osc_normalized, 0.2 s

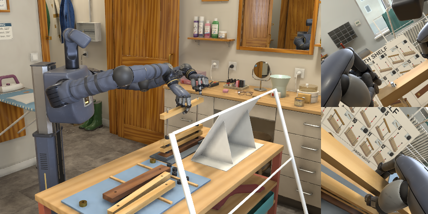R 631 -40 212, -4 -6 -100, 86 -51 0, 18, tips 15 30 124, 23 64 125, 6 63 125, -10 40 66, -22 39 60. L 716 96 276, 24 -55 -80, -56 60 -57, 0, tips 21 -44 80, 18 -47 124, 6 -44 74, -10 -40 66, -22 -39 60. Base. Camera 760 -1720 687, -14 96 -26, 99 14 0

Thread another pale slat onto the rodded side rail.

[-0.003, -0.005, 0.001, -0.036, 0.018, 0.000, 0.62, 0.000, 0.000, 0.000, 0.000, 0.000, 0.000, 0.000, 0.000, 0.000, 0.000, 0.000, 0.000, 0.000, 0.000, 0.000, 0.000, 0.000, 0.000, 0.000, 0.000, 0.000, 1.00, 0.000, 0.000, 0.000, 0.000, 0.000, 0.000, 0.000, 0.000, 0.000, 0.000, 0.000, 0.000, 0.000, 0.000, 0.000, 0.000, 0.000, 0.000]
